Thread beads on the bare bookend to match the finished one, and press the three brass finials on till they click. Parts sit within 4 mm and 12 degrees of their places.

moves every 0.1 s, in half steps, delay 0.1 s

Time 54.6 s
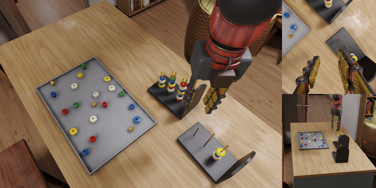C556 R534603315500600500600500495039e576483397

R443514543500540503500
R443516543500538503500
R443518543500538500500
R443518543500540500500
R444522542500540500500
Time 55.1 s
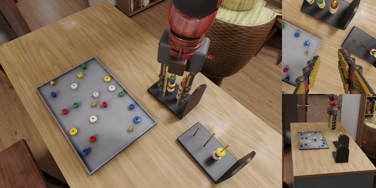C556 R520607325500600500592500461039e570484400

R444524542500540503500
R444530542502540501500
R447534542500538500500
R447542539500538500500
R448550540500540503500
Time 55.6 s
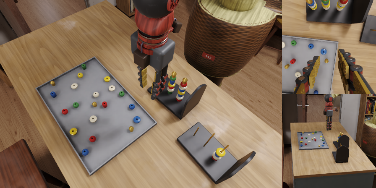C556 R505615335501600500573500431039e561487402

R452558538500540503500
R458568535499538502500
R463574529500536500500
R471580522502530501500
R482572516500520503500
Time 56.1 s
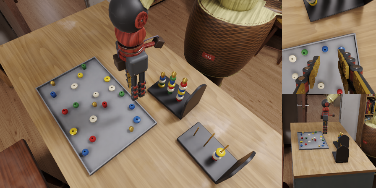C556 R493631344501600500545500411039e551495400

R494562510
R499542504
R502530504
R502514501
hold
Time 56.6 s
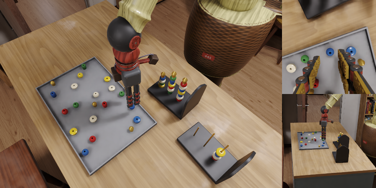C556 R490646346500600500537500407039e545503397

hold
hold
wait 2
R503498500
hold
hold
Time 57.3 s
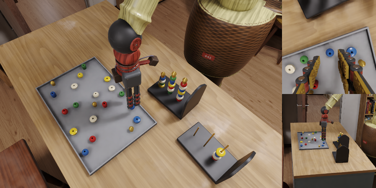C556 R490647346500600500537500407039e545504397

hold
R502504501
R503514500
R504530501
R503538500
R502542501
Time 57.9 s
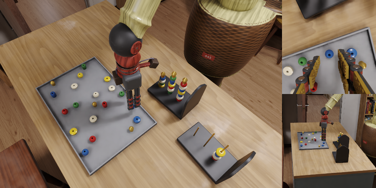C556 R491650346500600500537500407039e544506396

R502536501500500500479
R503528503
R502514501
R503506503
hold
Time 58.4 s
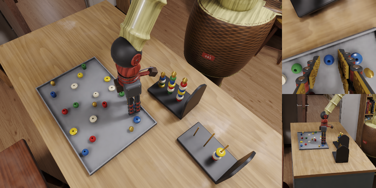C556 R491659346500600501537501407037e541511393

hold
hold
hold
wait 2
R502484501
R502468501
